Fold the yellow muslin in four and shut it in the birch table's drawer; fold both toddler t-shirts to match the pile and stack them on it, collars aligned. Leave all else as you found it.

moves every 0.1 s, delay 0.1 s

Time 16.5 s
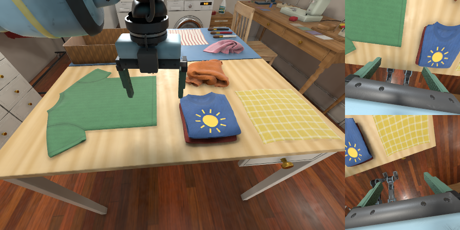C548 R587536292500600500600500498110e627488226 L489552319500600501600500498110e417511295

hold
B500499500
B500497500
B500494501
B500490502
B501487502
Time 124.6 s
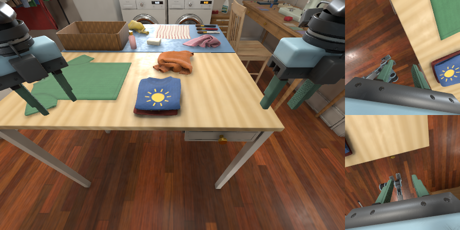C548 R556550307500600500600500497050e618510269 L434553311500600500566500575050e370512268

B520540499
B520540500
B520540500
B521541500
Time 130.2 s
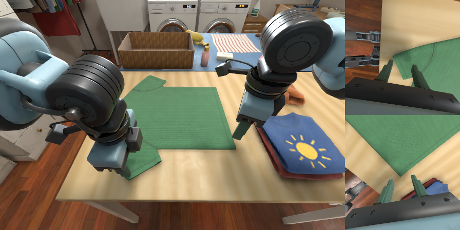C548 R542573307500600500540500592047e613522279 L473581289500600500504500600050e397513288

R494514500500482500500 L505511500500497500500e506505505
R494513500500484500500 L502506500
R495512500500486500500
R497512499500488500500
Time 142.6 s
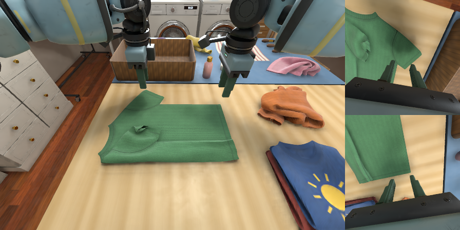C548 R540567342500600500501500600040e596518289 L476566352500600500501500600040e422515297

hold
hold
hold
hold
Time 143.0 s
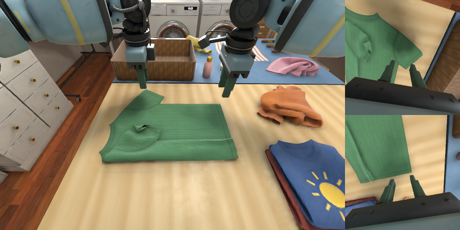C548 R540567342500600500501500600040e596518289 L476566352500600500501500600040e422515297

R499505502500500500503 L499505505500500500503
R497510505500500500504 L498510511500500500507
R496514506 L497513516
R496515506 L497514517500500500503
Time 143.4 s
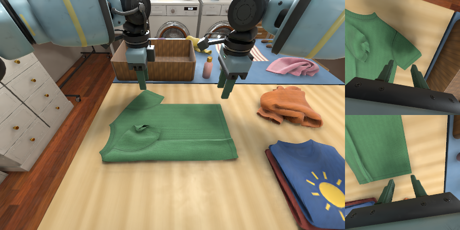C548 R539569343500600500501500600044e595519289 L475568355500600500501500600047e423516298

R497516505 L497516515
R498516504 L498515513
R499516502500499500503 L499515510
R500516500 L500516508
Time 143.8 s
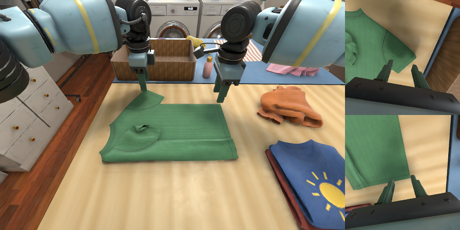C548 R538577345500600500501500600047e593523291 L474575362500600500501500600050e429522300

R500516499 L500517506
R500514500 L500516505
R500513500e501504500 L500514504
R500510500e500501500 L500511503
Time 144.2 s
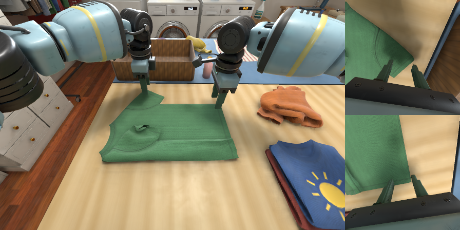C548 R538583345500600500501500600047e593526291 L474582364500600500501500600050e431526301

hold
R500501500 L500501500
hold
hold
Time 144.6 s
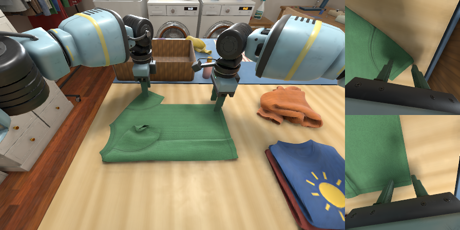C548 R538585345500600500501500600047e593527292 L474585365500600500501500600050e432527301

R500503501 L500503500
R500506501 L500506501
R500508501 L500508501
R500509501 L500508501
R500508501 L500507501
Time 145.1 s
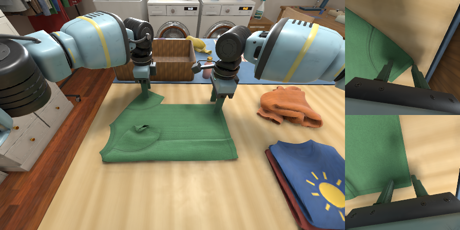C548 R538588345500600500501500600047e593528292 L474587365500600500501500600050e432529301

R500506501 L500506501
R500503501 L500504500
hold
hold
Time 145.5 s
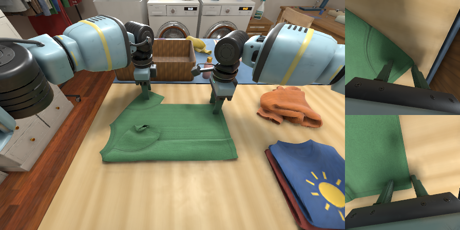C548 R538590346500600500501500600047e593529292 L474589366500600500501500600050e432530301

R500503500 L500503499
R500503499500500500495 L500503498500500500494
R500502498 L500503497
R500502498501500500491 L500503497500500500496
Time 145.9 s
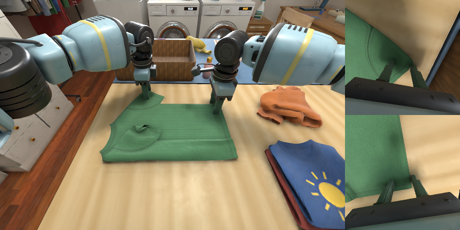C548 R538590345500600499501501600042e593529292 L474589365500600500501500600044e431529301

R500502498
R500503498500500500495 L500503498499500500495
R500503498 L500503497
R500503498500500500496 L500503497500500500495
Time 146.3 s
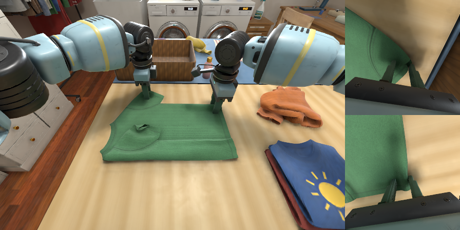C548 R538590344500600500501500600032e594529292 L474589364500600500501500600035e430529301

R500503497 L500503497
R500503498500500500496 L499503497500500500496
R500503498 L499503497
R500503498500500500496 L500503498499500500495
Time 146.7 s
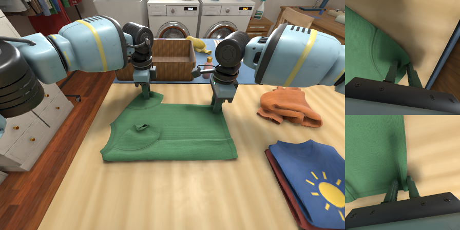C548 R538590343500600500501500600024e594529292 L474589363500600501501499600026e428529301

R500503497 L500503498
R500503498500500500496 L500503498500500500496
R500503497 L500503497
R500503498500500500495 L500503497500500500495
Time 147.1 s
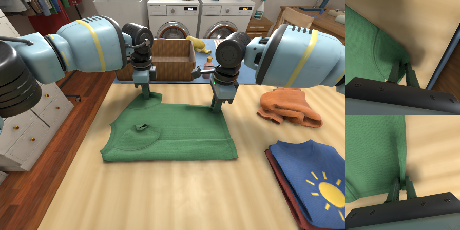C548 R538590342500600500501500600016e595529291 L474589362500600501501499600018e427528301

R501503498 L500503497
R501503498500500500497 L500503498499500500496
R500503497 L500503497
R500503498500500499497 L500503497500500500497
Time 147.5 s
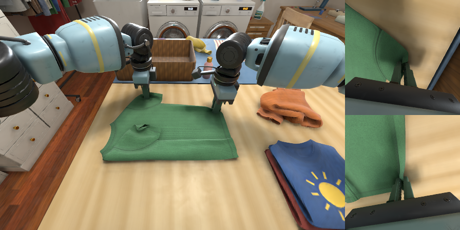C548 R538590341499600500501500600008e596529291 L474589361500600500501500600009e426528301

R500503497 L499503497
R500503498500500500503 L499503498500500500503
R501503498
R501503499499500500497
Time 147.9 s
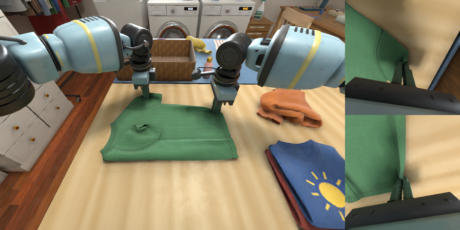C548 R538590341500600501501499600005e596529291 L474589360500600501501499600005e425528300

L500503499499500500497
hold
hold
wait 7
R500499499 L500497497
